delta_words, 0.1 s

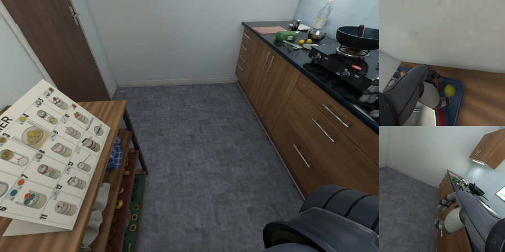R 423 226 302, -14 94 32, 12 -30 95, 26, tips 15 26 124, 24 67 125, 6 67 125, -10 40 66, -21 39 59. L -864 499 -47, 0 100 0, 64 0 77, 29, tips 15 -16 125, 15 -78 125, 6 -44 74, -10 -40 66, -21 -39 60. Head -26 44. Camera 550, 0 70 72, 100 0 0

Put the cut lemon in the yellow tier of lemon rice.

R right 0t500500500i500499500m500500501r500500500l500500500 L down 18 close 1t500500500i500500500m501500500r500500500l501500500
